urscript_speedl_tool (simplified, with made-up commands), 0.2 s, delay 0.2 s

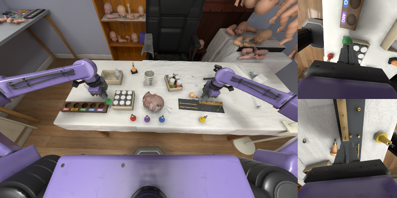R 375 574 364, -3 100 -1, -1 -1 -100, 14. L -265 496 329, 0 100 1, 0 -1 100, 7. Base. Head 0 58. Camera 652, 0 85 53, 100 0 0

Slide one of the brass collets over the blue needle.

right: speedl(in_tool([0.000, 0.000, 0.000, 0.00, 0.00, 0.00]), a=5)
right: rq_move(216)
left: speedl(in_tool([-0.015, -0.087, 0.091, 0.00, 0.00, 0.00]), a=5)
left: rq_move(255)
set_base([0.000, 0.000, 0.00])
set_head([0.00, 0.00])
